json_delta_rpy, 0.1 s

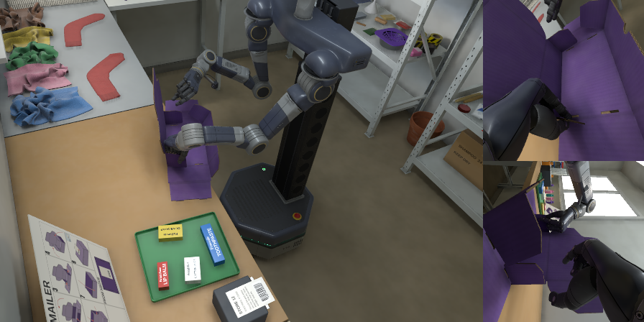R 468 -129 114, 86 9 -50, 12 92 36, 38, tips 15 10 124, 15 83 125, 6 43 74, -10 40 66, -22 39 59. L 544 113 49, 4 0 -100, -9 100 0, 0, tips 8 -34 124, 19 -40 122, 6 -45 63, -10 -43 56, -22 -42 51. Base. Camera 884 1059 1087, -38 -59 -72, -89 45 10

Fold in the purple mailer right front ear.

{"right": {"position": {"x": -0.4, "y": 0.0, "z": 0.0}}}
